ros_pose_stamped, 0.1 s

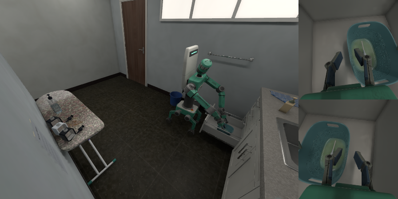R 614 -54 310, 66 13 -74, -2 -98 -19, 35. L 621 116 309, 64 -16 -75, -4 -98 18, 35. Base. Camera 368 -1607 1560, -49 66 -57, 79 61 2
right_pose: {position: {x: 0.6142, y: -0.0545, z: 0.3104}, orientation: {x: -0.933, y: 0.043, z: -0.347, w: 0.084}}
right_gripper: {position: 0.0350}
left_pose: {position: {x: 0.6214, y: 0.1159, z: 0.3087}, orientation: {x: 0.935, y: 0.015, z: 0.341, w: 0.093}}
left_gripper: {position: 0.0350}
base: {forward: 0.0000, left: 0.0000, turn_left: 0.000}

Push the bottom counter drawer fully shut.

right_pose: {position: {x: 0.5855, y: -0.0613, z: 0.3518}, orientation: {x: -0.929, y: 0.026, z: -0.360, w: 0.079}}
right_gripper: {position: 0.0300}
left_pose: {position: {x: 0.6024, y: 0.1211, z: 0.3520}, orientation: {x: 0.933, y: 0.003, z: 0.349, w: 0.087}}
left_gripper: {position: 0.0390}
base: {forward: -0.0001, left: 0.0001, turn_left: 0.000}
